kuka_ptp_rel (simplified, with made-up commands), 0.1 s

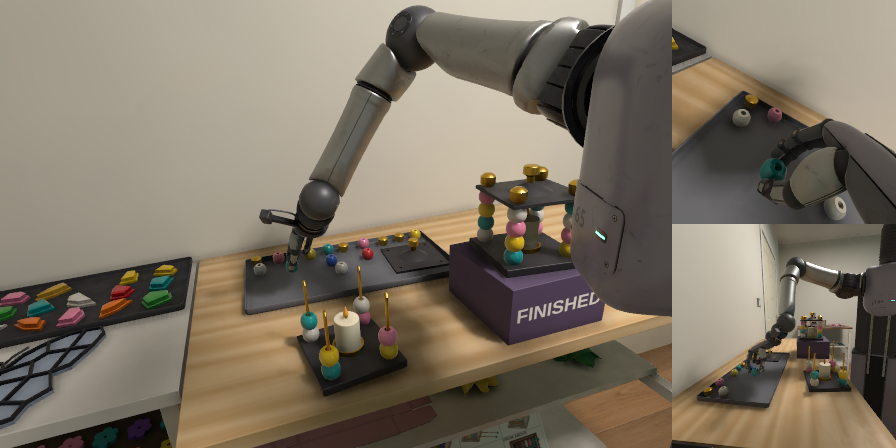R joints 119 44 11 98 48 44 -18, 525 -378 879, 33 9 -94, 26 -97 0, 23, tips 13 21 105, 20 56 105, 5 57 105, -8 34 56. Torso joints 831. Base. Camera 255 316 1239, 22 -91 -36, -98 -20 -9

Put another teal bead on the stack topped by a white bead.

PTP_REL {A1 2.95, A2 -0.54, A3 0.29, A4 3.53, A5 3.49, A6 4.37, A7 1.97}
GRIP(6.9)
SET_thumb({thumb_x 0.5, thumb_y 4.7, thumb_z -1.2})
SET_index({index_x -0.4, index_y -2.3, index_z -0.9})
SET_middle({middle_x 0.0, middle_y -2.4, middle_z -1.2})
SET_ring({ring_x 0.0, ring_y 0.0, ring_z -1.1})
